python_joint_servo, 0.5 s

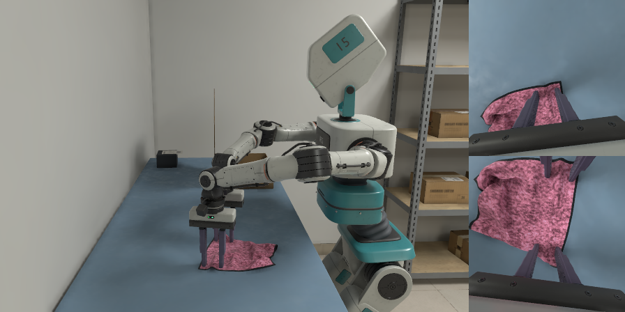R joints 94 -17 -107 48 -75 79 -17, 489 126 14, 0 1 -100, 98 -17 -1, 40. L joints 104 45 -118 85 -78 73 116, 522 295 14, 0 0 -100, 98 -17 0, 40. Torso joints 303. Base. Camera 487 1413 611, -2 -97 -24, -100 2 0
right.servo_j([1.641, -0.302, -1.860, 0.834, -1.302, 1.386, -0.295])
right.gripper.move(0.040)
left.servo_j([1.818, 0.788, -2.062, 1.489, -1.368, 1.277, 2.025])
left.gripper.move(0.040)
torso.move(0.303)
base.move(0.000, 0.000, 0.000)

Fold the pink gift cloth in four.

right.servo_j([1.640, -0.303, -1.866, 0.839, -1.309, 1.381, -0.289])
right.gripper.move(0.032)
left.servo_j([1.815, 0.787, -2.063, 1.488, -1.370, 1.273, 2.025])
left.gripper.move(0.032)
